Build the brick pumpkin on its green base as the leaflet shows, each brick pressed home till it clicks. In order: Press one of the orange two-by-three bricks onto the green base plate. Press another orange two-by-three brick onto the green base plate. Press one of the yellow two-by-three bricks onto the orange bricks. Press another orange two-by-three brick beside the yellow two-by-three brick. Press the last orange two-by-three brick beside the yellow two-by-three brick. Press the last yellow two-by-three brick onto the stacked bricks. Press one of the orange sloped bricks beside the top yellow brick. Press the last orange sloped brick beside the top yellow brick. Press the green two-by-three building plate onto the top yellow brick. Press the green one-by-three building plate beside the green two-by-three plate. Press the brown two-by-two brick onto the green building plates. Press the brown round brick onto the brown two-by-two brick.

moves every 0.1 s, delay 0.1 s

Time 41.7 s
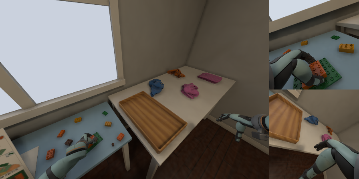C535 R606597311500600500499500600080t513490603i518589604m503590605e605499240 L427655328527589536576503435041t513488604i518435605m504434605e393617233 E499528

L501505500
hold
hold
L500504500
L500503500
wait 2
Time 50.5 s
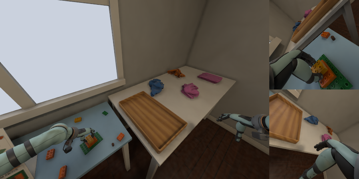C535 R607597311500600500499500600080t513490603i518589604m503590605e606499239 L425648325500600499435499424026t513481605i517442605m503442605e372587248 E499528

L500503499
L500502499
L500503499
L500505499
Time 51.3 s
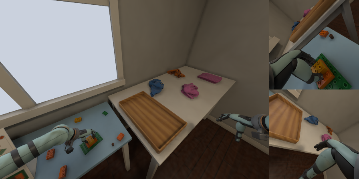C535 R606597311500600500499500600080t513490603i518589604m503590605e605499240 L425651326500600499434499425026t513481605i517443605m503443605e372589249 E499528

L499507498
L499503498
L499500498
L499499498
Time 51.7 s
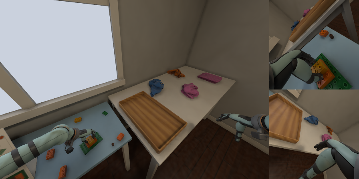C535 R606597311500600500499500600080t513490603i518589604m503590605e605499240 L425651325500600498434499425026t513481605i517443605m503443605e372588249 E499528

hold
L500500498
hold
L500500499t502480494i500513496m501507498
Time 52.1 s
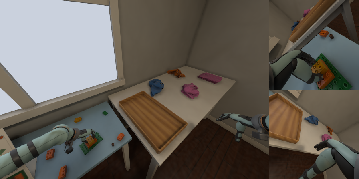C535 R606597311500600500499500600080t513490603i518589604m503590605e605499239 L425650325500600499434499425027t513482605i518443605m503442605e372588249 E499528

L500499499t500493499i500504499m500502499
Lt500501500i500499500m500499500
L500498499t500501500i500499500
Lt500501500i500498500m500498500
Lt500502500i500498500m500498500
L500497499t500505500i500494500m500494500
L500487499500498500500t500510499i500490500m500489500
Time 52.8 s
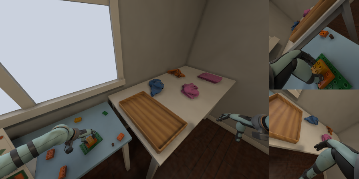C535 R607597311500600500499500600080t513490603i518589604m503590605e606499239 L425650325500600498434499425034t513485605i518439605m503439605e372588248 E499528

L497477499500496500500t500513500i500485500m500485500
L481476493500487500500t500514500i500485500m500485500
L464481487501478500500
L454488483501474500500t500505500
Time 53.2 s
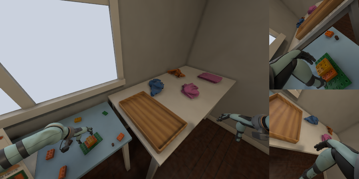C535 R606597311500600500499500600080t513490603i518589604m503590605e605499239 L417641322500600499450499414065t513500605i518422606m503422605e367579242 E499528

L450495482500473500500
L449498483500473500500
L449499483500473501500
L449500482500472501500
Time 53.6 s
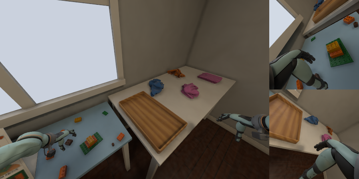C535 R607597311500600500499500600080t513490603i518589604m503590605e606499240 L395640315501600499489499401068t513501605i518421605m503421605e363569229 E499528

L449500482500472501500
L450504483500473501500
L455510484500474501500
L471516489500477501500
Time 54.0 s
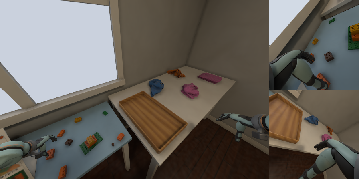C535 R607597311500600500499500600080t513490603i518589604m503590605e606499240 L374642308501600500529499404068t513501605i518421605m503421605e363568220 E499528

L488519495500482502500
L497513498500490501500
hold
hold
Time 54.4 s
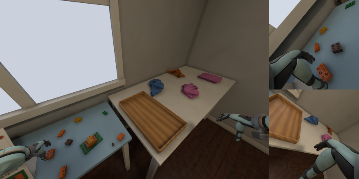C535 R607597311500600500499500600080t513490603i518589604m503590605e606499239 L370648307500600500545500411068t513501605i518421605m503421605e365576218 E499528

hold
hold
L501505500t500498500i500502500m500503500
L501511501t500496500i500505500m500505500
L502514502
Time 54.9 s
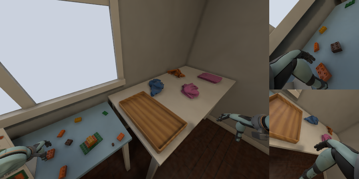C535 R607597311500600500499500600080t513490603i518589604m503590605e606499240 L371651307500600500545500411064t513500605i518423605m503423605e366579219 E499528

L502515501500500501500t500497500i500505500m500505500
L501512500t500497500i500505500m500505500
L501507500t500497500i500505500m500505500
L500503499t500497500i500505500m500505500
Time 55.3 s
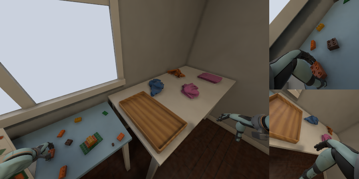C535 R607597311500600500499500600080t513490603i518589604m503590605e606499239 L371656308499600500545500411055t513496605i518429605m503429605e368584219 E499528

Lt500497500i500505500m500505500
Lt500497500i500505500m500505500
Lt500497500i500505500m500505500
L501497499t500497500i500505500m500505500
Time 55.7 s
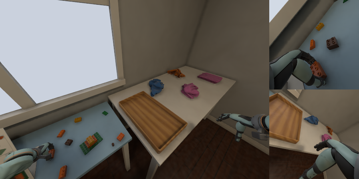C535 R607597311500600500499500600080t513490603i518589604m503590605e606499240 L371657308499600500545500411046t513493605i517435605m503434605e368585219 E499528

L501494499t500501500i500505500m500505500
L500485499500499500500t500489499i500507499m500503499
L501476500500497500500t501475496i500513497m500506498
L510466502500495500500t502464492i500518495m500509497
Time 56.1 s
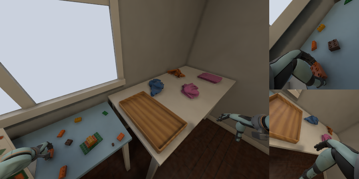C535 R607597311500600500499500600080t513490603i518589604m503590605e606499240 L371651308499600500547500412043t513492605i518437605m503436605e367581219 E499528

L520460504500493500500i499519495
L533469508500491500500t503465491i499522493m501513496
L543483511500491500500
L548493512500492500500
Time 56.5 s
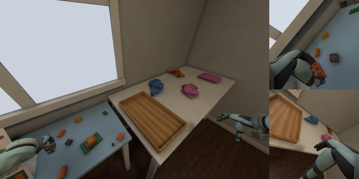C535 R607597311500600500499500600080t513490603i518589604m503590605e606499240 L385639311499600500558500418042t512491605i517437605m503437605e367583225 E499528

L549497512500492500500
L549499511500492500500
L550499511500492500500
L549499511500492500500
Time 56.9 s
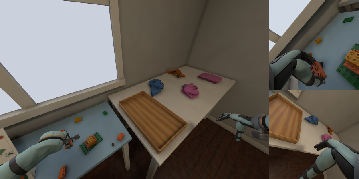C535 R607597311500600500499500600080t513490603i518589604m503590605e606499239 L406639316500600500567500426042t513491605i518437605m504437605e377600239 E499528

L545501511500492500500
L530508507500493500500e529522521
L514513502500495500500
L504509499500497500500
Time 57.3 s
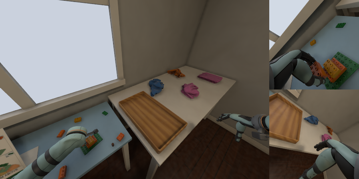C535 R606597311500600500499500600080t513490603i518589604m503590605e605499239 L420642320500600500575500434042t513491605i518437605m504437605e389611248 E499528

hold
hold
hold
L496503499500499500500
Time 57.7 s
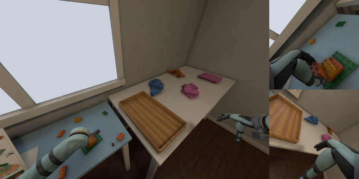C535 R607597311500600500499500600080t513490603i518589604m503590605e605499239 L421643320500600500576500434042t513491605i518437605m504437605e390611248 E499528

L493507499499498500500
L495510499
L499511499
L500508499
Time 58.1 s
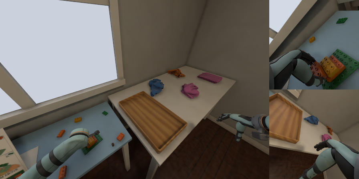C535 R607597311500600500499500600080t513490603i518589604m503590605e605499239 L419648320500600499577500436042t513491605i518437605m504437605e390611247 E499528

L501504500
L501502500
L500502500
L499504499t504465491
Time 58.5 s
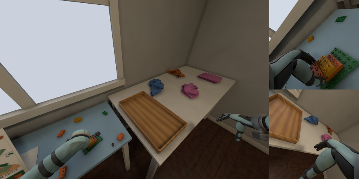C535 R606597311500600500499500600080t513490603i518589604m503590605e605499239 L419650320500600499577500436041t512491605i518438605m504437605e390611247 E499528

L499505499
L500506499
L500506499
hold
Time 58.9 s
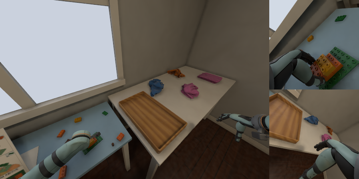C535 R606597311500600500499500600080t513490603i518589604m503590605e605499240 L419651321500600499577500436041t513491605i518438605m504437605e390612247 E499528

hold
L499502499
L499500499
L500500499
hold
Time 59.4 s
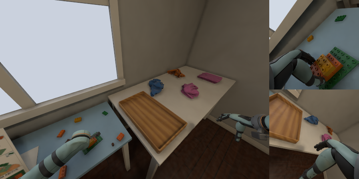C535 R606597311500600500499500600080t513490603i518589604m503590605e605499240 L419650320500600499577500436041t513491605i518438605m504437605e390612247 E499528

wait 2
L499499499t503473495i500516496m500509498
Lt501491499i500506499m500503499
L500498499t500501500i500499500m500499500
Lt500501500m500499500e498498502
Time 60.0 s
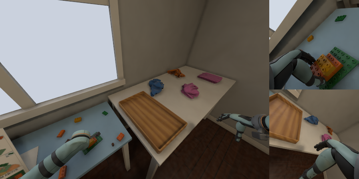C535 R606597311500600500499500600080t513490603i518589604m503590605e605499239 L419650320500600499577500436044t513493605i518437605m504436605e390612247 E499528

Lt500501500i500498500m500498500
L499497499t500501500i500498500m500498500
L500489499t500504500i500493500m500494500
L502480500500502500500t500507499i500488500m500489500
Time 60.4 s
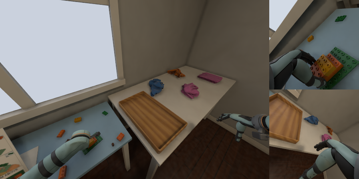C535 R606597311500600500499500600080t513490603i518589604m503590605e605499239 L419648320500600499577500436049t513495605i518434605m504433605e390611247 E499528

L513478503500512500500t500507500i500487500m500487500
L526480507500523500500
L536486509500528500500t500502500e495487519
L541494510500529499500e499488521
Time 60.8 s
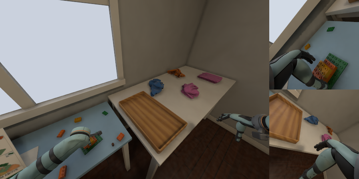C535 R607597311500600500499500600080t513490603i518589604m503590605e605499239 L429641323499600499555500416068t513502604i518421605m504421605e388608253 E499528

L543498511500529499500t500499500e503491521
L543499512500529499500
L543499512500529499500
L543499511500529499500
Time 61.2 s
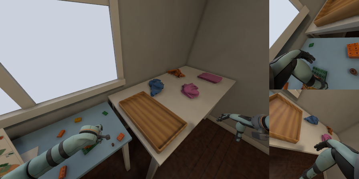C535 R606597311500600500499500600080t513490603i518589604m503590605e605499239 L448641328499600499514499401068t513501604i518421605m504420605e391605262 E499528

L544499511500529499500
L543500511500530499500
L541505511500530498500
L536511509501528498500
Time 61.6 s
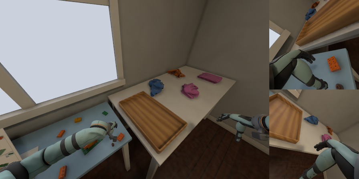C535 R606597311500600500499500600080t513490603i518589604m503590605e605499239 L467642333499600499470499405068t513501604i518421605m504420605e397602272 E499528

L522515505501524499500
L507516502500519499500
L501510500500510499500
hold
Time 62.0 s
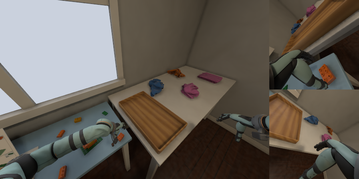C535 R606597311500600500499500600080t513490603i518589604m503590605e605499239 L473648335499600500445499417068t513501604i518421605m504420605e399601275 E499528

hold
hold
L498504497t500495500i500505500m500505500
L497510495t500491501i500506501m500503500
L497514495500500499500t500498500i500502500m500502500
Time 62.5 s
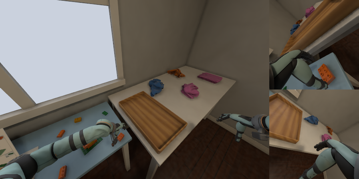C535 R606597311500600500499500600080t513490603i518589604m503590605e605499239 L473650334499600500445499417064t513499604i518423605m504423605e398602274 E499528

L498514496t500495500i500504500m500502500
L499511498t500485499i499511500m500506500
L499508498t500497500i500502500m500502500
Lt500504500i500497500
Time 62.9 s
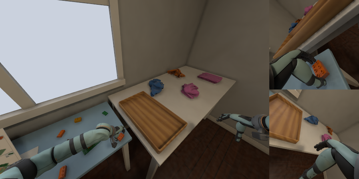C535 R606597311500600500499500600080t513490603i518589604m503590605e605499239 L472656333500600499445500417048t513489605i517431606m504427605e399604272 E499528

L500500499t500509500i500494500
Lt500506500
Lt500502500
Lt500498500i500501500m500503500
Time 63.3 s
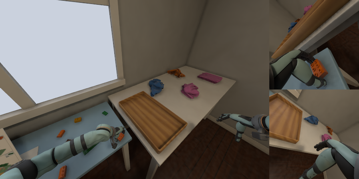C535 R606597311500600500499500600080t513490603i518589604m503590605e605499239 L472657333500600499445500417058t513496605i517425606m504426605e399605272 E499528

Lt500496500i500503500m500505500
hold
Lt500496500i500503500m500505500
Lt500497500i500503500m500505500
Lt500497500i500503500m500505500
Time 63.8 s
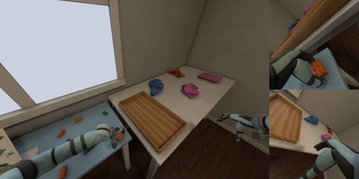C535 R606597311500600500499500600080t513490603i518589604m503590605e605499239 L472657333500600499445500417050t513492605i517428606m504432605e399605272 E499528

Lt500497500i500504500m500505500
Lt500501500i500504500m500499500
Li500504500m500499500
Li500505500
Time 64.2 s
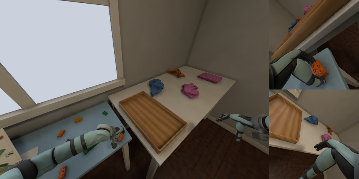C535 R606597311500600500499500600080t513490603i518589604m503590605e605499239 L472657333500600499445500417046t513492605i517433606m504433605e399605272 E499528

Li500505500
Lt500495499i500503499m500502499
Lt501481498i500510498m500506499
Lt502469494i500517496m500510498
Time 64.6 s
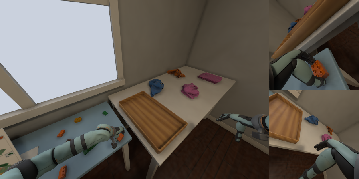C535 R606597311500600500499500600080t513490603i518589604m503590605e605499239 L472657333500600499445500417045t513492604i517435605m504434605e399605272 E499528

Lt502467492i500520494m500510497
Lt503467491i499523494m500513497
Lt503467491
hold
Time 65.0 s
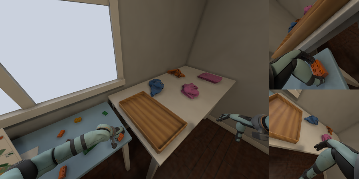C535 R606597311500600500499500600080t513490603i518589604m503590605e605499239 L472657333500600499445500417042t513490605i518436605m504435605e399605272 E499528

L499497499
L499489499501498500500
L499481499501494500500e498495504
L497474499500487500500e499497503
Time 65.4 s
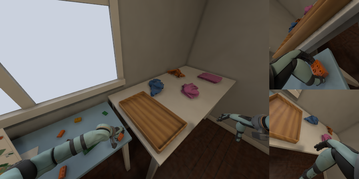C535 R606597311500600500499500600080t513490603i518589604m503590605e605499239 L472654333500600500447500415041t513490605i517436605m503436605e398604272 E499528

L492469499500480500500
L483470498500475500500
L475474497500473500500
L468482496500472500500
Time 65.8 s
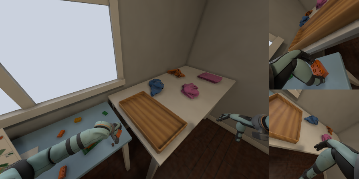C535 R606597311500600500499500600080t513490603i518589604m503590605e605499239 L467642333501600500476500403041t513490605i517436605m503436605e397604270 E499528

L463490496500472500500
L460496497500472500500
L459499497499471501500
L459499496499471501500e497506488
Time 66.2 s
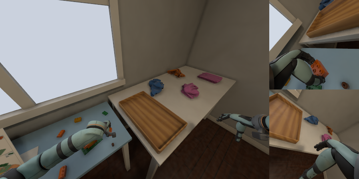C535 R606597311500600500499500600080t513490603i518589604m503590605e605499239 L451638332501600500519500402041t513490605i517436605m503436605e395607264 E499528

L460500496500472501500
L461501496500472501500
L464504496500472501500
L476509497500476501500
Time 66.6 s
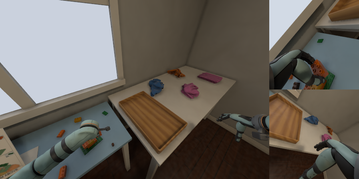C535 R606597311500600500499500600080t513490603i518589604m503590605e605499239 L434638330501600500558500419041t513490605i517436605m503436605e396611258 E499528

L490512498500482501500
L497509499500490501500
hold
hold
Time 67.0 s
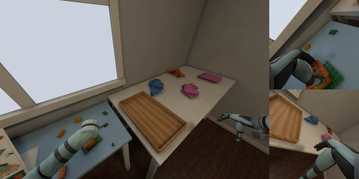C535 R606597311500600500499500600080t513490603i518589604m503590605e605499239 L429643330500600501575500433041t513490605i517436605m503436605e400614257 E499528

L500499498500500500500t501467491
hold
L499499500
L498503501499501500500
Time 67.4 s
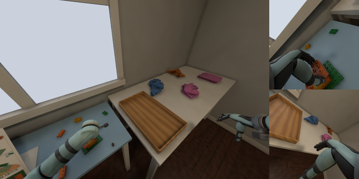C535 R606597311500600500499500600080t513490603i518589604m503590605e605499239 L430643330500600501575500434041t512490605i517436605m503435605e400615257 E499528

L498507502e494494503
L498511501499501500500
L499512499
L499508498
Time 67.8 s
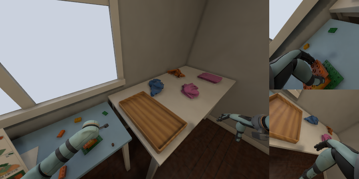C535 R606597311500600500499500600080t513490603i518589604m503590605e606499239 L429647331500600499574499433041t512490605i517436605m503435605e398613258 E499528

L499503498
L499502498
L499503499501500499500
L499504499503500498500
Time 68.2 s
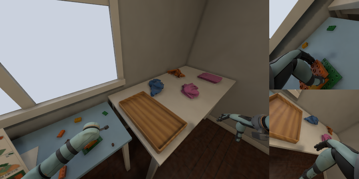C535 R606597311500600500499500600080t513490603i518589604m503590605e605499239 L429650330500600499574499433041t512490605i517436605m503435605e398613257 E499528

L499505498504500496500
L499506498505500495500
L499506498505500495500
L499505498504500496500
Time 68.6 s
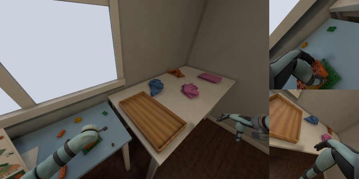C535 R606597311500600500499500600080t513490603i518589604m503590605e605499240 L428651331506600506574500433041t512490605i517436605m503436605e395612255 E499528

L500505499503500497500
L500502499502500498500
L500500499
L500500499
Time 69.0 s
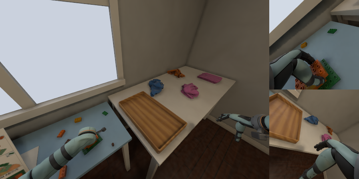C535 R606597311500600500499500600080t513490603i518589604m503590605e605499240 L428651331509599510574500433041t512490605i517436605m503436605e393612253 E499528

hold
L500500499
hold
Lt502474494i500517496m500509497
L500499499t501491499i500506499m500503499
L500498499t500501500i500499500m500499500
Lt500501500m500499500
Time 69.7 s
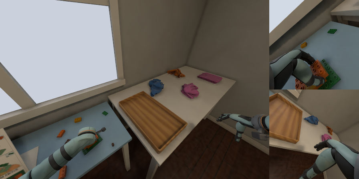C535 R606597311500600500499500600080t513490603i518589604m503590605e605499239 L429651330509599510574500433043t512491604i517436605m503435605e394612253 E499528

Lt500501500i500498500m500498500
Lt500501500i500498500m500498500
L500496499t500504500i500494500m500494500
L499487499t501507500i500490500m500491500
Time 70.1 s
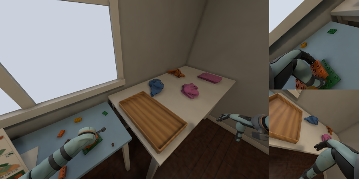C535 R606597311500600500499500600080t513490603i518589604m503590605e605499239 L429650330509599510574500433049t512494605i517432605m503432605e394612253 E499528

L498478499500501500500t501505500i501492500e496495505
L492477502498504502500t500502500
L483481508496508504500t500499500
L472488518494512507500
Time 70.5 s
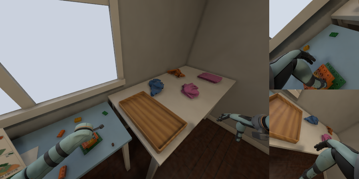C535 R606597311500600500499500600080t513490603i518589604m503590605e605499239 L425641332507600506569500428061t513498605i518424605m503425605e390608255 E499528

L465495527492514509500
L467507528494515507500
L471516526497516504500
L467515524500514502500
